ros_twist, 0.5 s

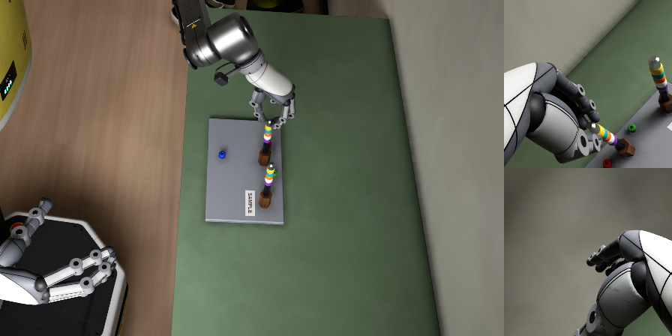R 361 -418 558, 54 84 7, 84 -54 -4, 104, tips 9 -10 133, 25 112 135, 7 113 135, -11 113 131. L 615 160 165, -1 -1 -100, -99 16 1, 14, tips 16 -34 134, 26 -65 135, 7 -65 135, -11 -44 71. Base. Camera 586 -930 1444, 0 60 -80, 99 11 9

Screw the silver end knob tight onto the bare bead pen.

right_twist: {linear: {x: 0.000, y: -0.001, z: 0.000}, angular: {x: 0.00, y: 0.00, z: 0.00}}
right_gripper: {position: 0.104}
right_thumb: {thumb_x: 0.000, thumb_y: 0.000, thumb_z: 0.000}
right_index: {index_x: 0.000, index_y: 0.000, index_z: 0.000}
right_middle: {middle_x: 0.000, middle_y: 0.000, middle_z: 0.000}
right_ring: {ring_x: 0.000, ring_y: 0.000, ring_z: 0.000}
left_twist: {linear: {x: 0.001, y: 0.000, z: 0.001}, angular: {x: 0.00, y: -0.01, z: 0.39}}
left_gripper: {position: 0.000}
left_thumb: {thumb_x: 0.003, thumb_y: -0.024, thumb_z: -0.006}
left_index: {index_x: -0.002, index_y: 0.011, index_z: -0.004}
left_middle: {middle_x: 0.000, middle_y: 0.011, middle_z: -0.003}
left_ring: {ring_x: 0.000, ring_y: 0.000, ring_z: -0.004}
cmd_vel: {linear: {x: 0.000, y: 0.000}, angular: {z: 0.000}}
